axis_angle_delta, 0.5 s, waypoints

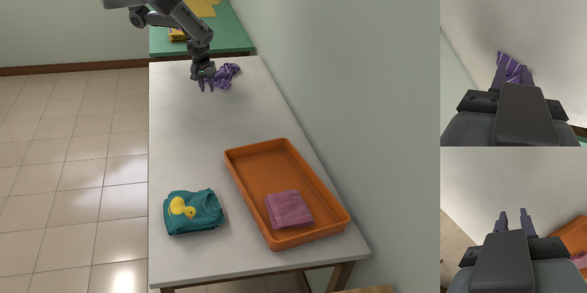R 240 -376 190, 22 13 -97, 83 -54 11, 30. L 346 -80 135, 27 -26 -93, -68 64 -37, 31. Base. Camera -240 -1596 933, 31 71 -63, 92 -40 0

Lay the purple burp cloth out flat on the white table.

right position: 6.4 8.0 -2.8; rotation: -0.15 0.01 0.99 34.4
left position: 2.3 5.1 -1.3; rotation: 0.69 0.57 -0.45 7.7
base: 0.0 0.0 0.0
